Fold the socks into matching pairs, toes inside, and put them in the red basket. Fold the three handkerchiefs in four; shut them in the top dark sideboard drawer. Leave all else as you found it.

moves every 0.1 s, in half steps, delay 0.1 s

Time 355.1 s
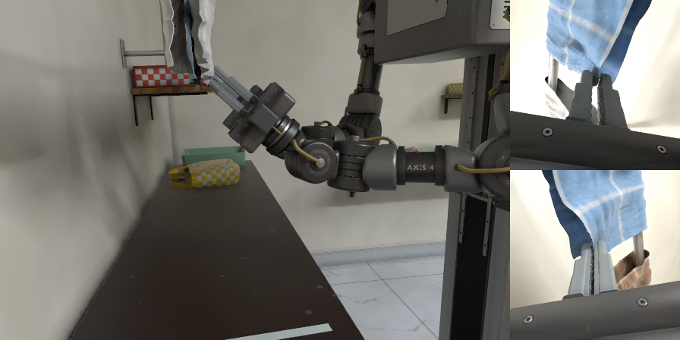C512 R478494446427433490567426509002e574532499 L485495393427432490433573492008e597534379

R546508507502500490500 L546508506501500490500
R546510506501500490500 L544508505502500490500
R544508507501500490500 L544508505503500488500
R538506505502500492500 L536506503501498490500
R528504503501500494500 L528504503500500494500
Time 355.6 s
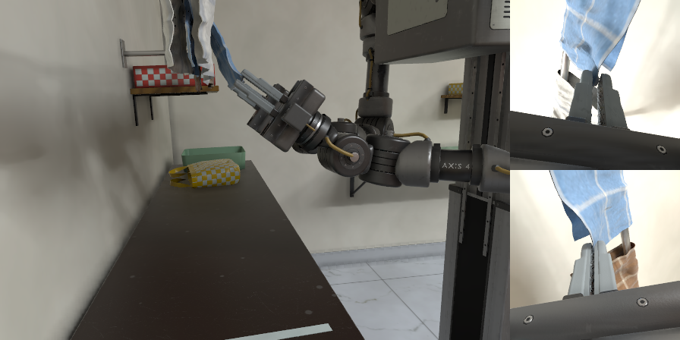C512 R490496448421440489559420508002e587535505 L497497394421440489441580492008e612535376

R514504502 L514502502500500498500
L504502501
hold
R500500500500500498500
hold
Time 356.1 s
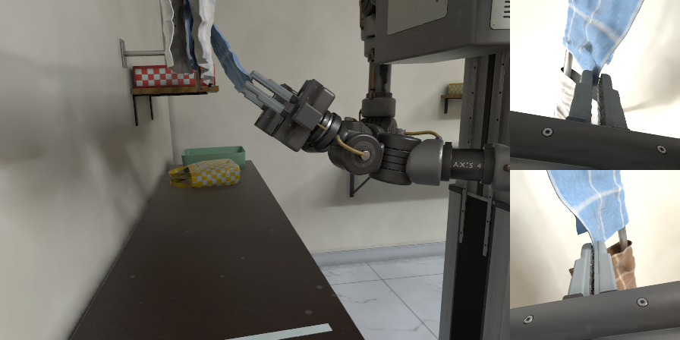C512 R492497448420441489558419508002e589535506 L499497394420441489442581493008e614535376

hold
R500500500
hold
R502502500 L504502501500500498500
R510504502501500496500 L510502502501500496500
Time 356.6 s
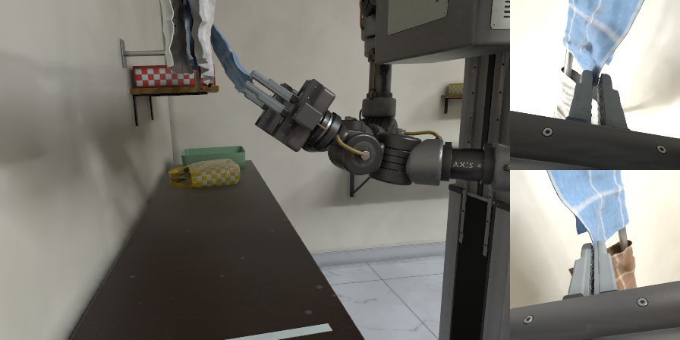C512 R492497448419442489558419508002e589536506 L499497394420441489442581493008e614535376

R522506503500500492500 L522506503500500492500
R532508506501500488500 L532508504501500488500
R535512507502500484500 L538514505502500484500
R537514509502500484500 L538514505502500484500
R537514509502500484500 L536514505502500484500
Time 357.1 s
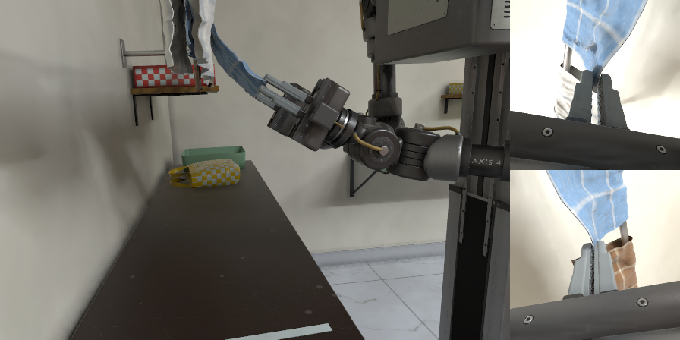C512 R498499449414450488550414507002e595536508 L505499395415449489450586494008e621535375

R534516511502500484500 L533516506502500484500
R534518511502500484500 L535516507502500484500
R539516510502500486500 L539516508502500486500
R543516511502500486500 L541516508502500486500
R543516511502500486500 L543518511502500486500
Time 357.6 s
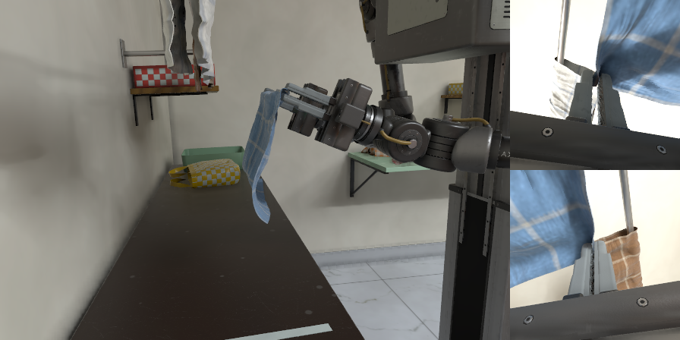C512 R507503452409462487538408506002e606535512 L515503397409461488462592495008e632533374

R540518512502500486500 L542518515502500486500
R536520513502502486500 L537520516502500486500
R527524515502502484500 L527522515502500484500
R515524514502500484500 L515524514502500484500
R505530514503500480500 L505530514503500480500e509500515
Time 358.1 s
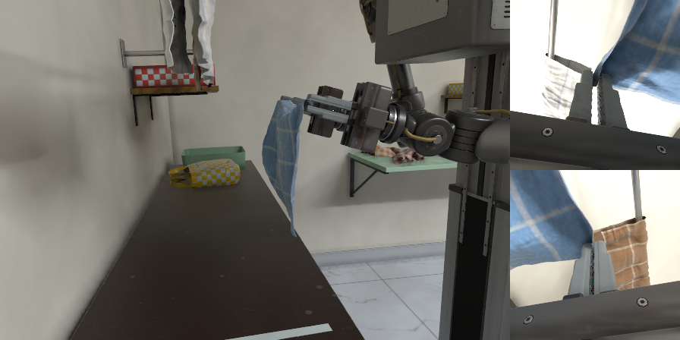C512 R516508455404474487526403504002e618533515 L523508400404474487474597496008e643531376

R498536516504500476500 L496536516504500476500e503502519
R494536517504500476500 L494536517504500476500e500502523
R492532515503500480500 L494530515503500480500
R495522511502500486500 L495522511501500488500
hold
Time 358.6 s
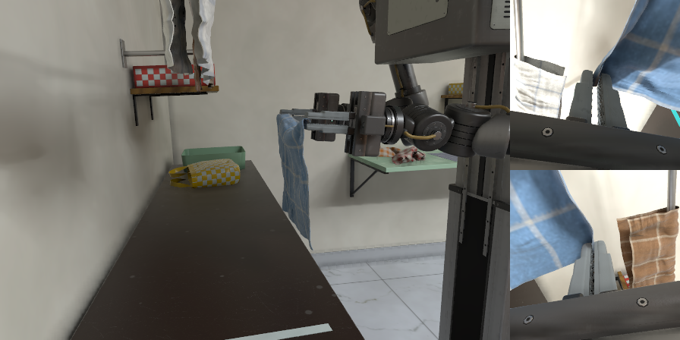C512 R515517459401492487508400501002e622532516 L523517404401492487492600499008e644531382

L498502500500500498500
hold
L500500500
R500500500
hold
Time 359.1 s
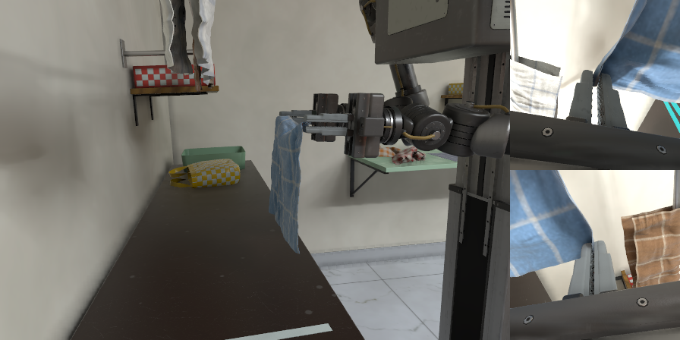C512 R515517459401493487507400501002e622532516 L522517404401493487493600499008e644531382

hold
hold
hold
hold
hold
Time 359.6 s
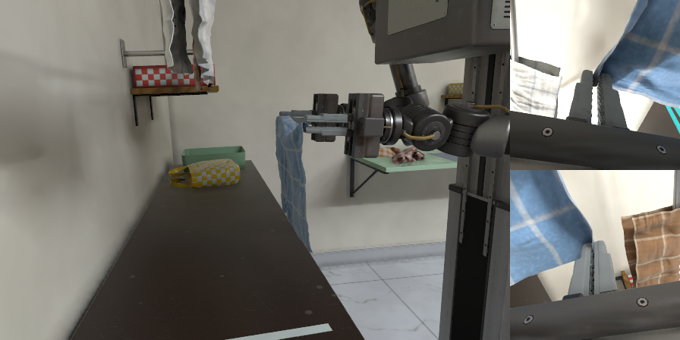C512 R515517459401493487507400501002e622532516 L522517404401493487493600499008e644531382

hold
hold
hold
hold
hold
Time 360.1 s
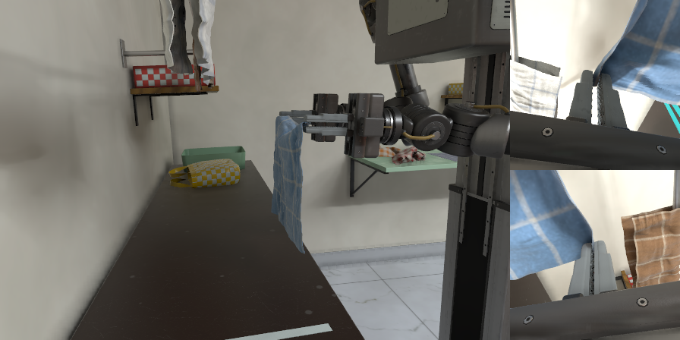C512 R515517459401493487507400501002e622532516 L522517404401493487493600499008e644531382

hold
hold
hold
hold
hold
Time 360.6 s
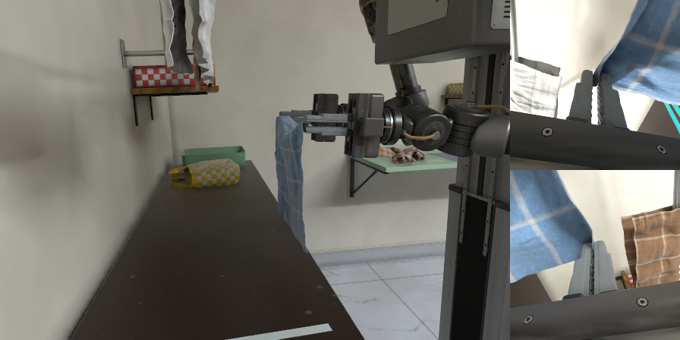C512 R515517459401493487507400501002e622532516 L522517404401493487493600499008e644531382

hold
hold
hold
hold
hold
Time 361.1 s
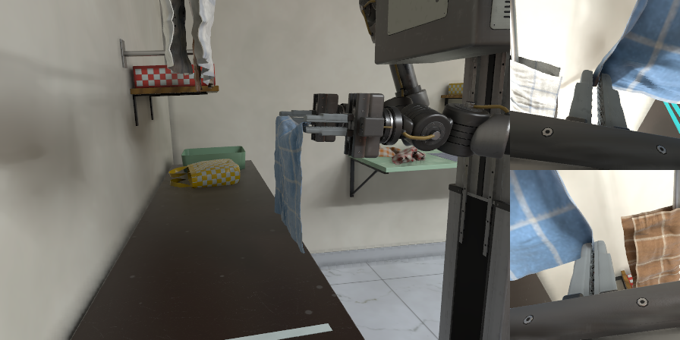C512 R515517459401493487507400501002e622532516 L522517404401493487493600499008e644531382

hold
hold
hold
hold
hold
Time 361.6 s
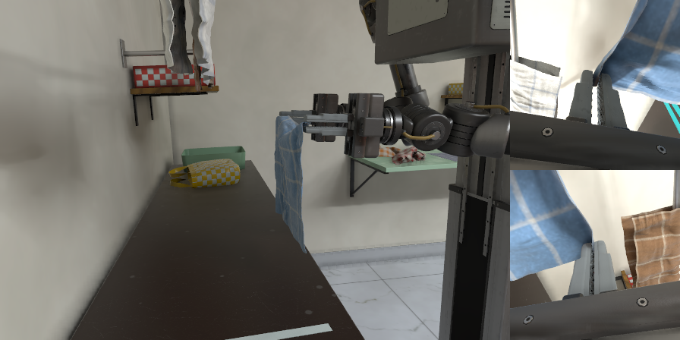C512 R515517459401493487507400501002e622532516 L522517404401493487493600499008e644531382

hold
hold
hold
hold
hold
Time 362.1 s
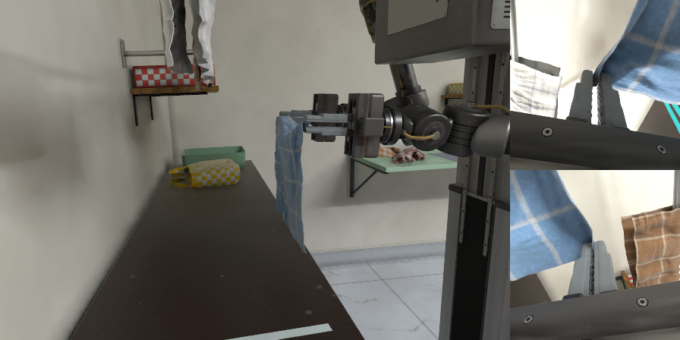C512 R515517459401493487507400501002e622532516 L522517404401493487493600499008e644531382

hold
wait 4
R489502501501500496500 L489502501500500498500
R477506502500500494500 L477504502501500494500
R462510505501500490500 L462508505501500490500
R451514506502500486500 L451514504502500486500
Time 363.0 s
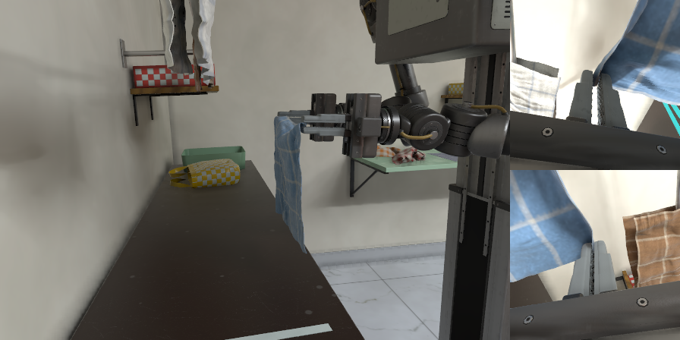C512 R513518459401496487504400501002e619533515 L520518404401495487495600500008e641532384

R447516505502500484500 L447518505502500484500
R447518505502500482500 L447518505502500484500
R451518504502500484500 L449518506502500484500
R451518504502500484500 L451518504502500484500
R451522504502500484500 L451520504502500484500
